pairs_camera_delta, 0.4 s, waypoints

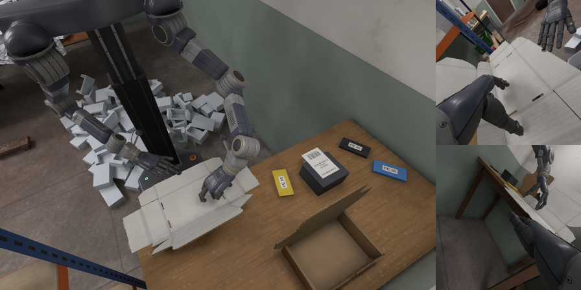R -249 121 1038, 39 65 65, 84 3 -54, 28, tips 56 104 74, 26 140 101, 4 154 102, -18 145 98, -40 121 88. L -4 172 844, 9 63 77, 89 -40 23, 96, tips 15 9 124, 24 -103 125, 6 -103 125, -10 -40 66, -21 -40 59. Base. Camera 1643, -8 -60 -79

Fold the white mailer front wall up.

R: position x=+0 y=+0 z=+0 grip=-1 thumb thumb_x=+0 thumb_y=+0 thumb_z=+0 index index_x=+0 index_y=+2 index_z=-3 middle middle_x=+0 middle_y=-1 middle_z=+0 ring ring_x=+0 ring_y=+0 ring_z=+0 little little_x=+0 little_y=+1 little_z=-2 | L: position x=-6 y=+10 z=+23 rotation rx=-0.1 ry=-0.7 rz=-0.8 thumb thumb_x=+0 thumb_y=+0 thumb_z=+0 index index_x=+0 index_y=+0 index_z=+0 middle middle_x=+0 middle_y=+0 middle_z=+0 ring ring_x=+0 ring_y=+0 ring_z=+1 little little_x=+0 little_y=+0 little_z=+1 | base forward=+0 left=+0 turn_left=+0.0
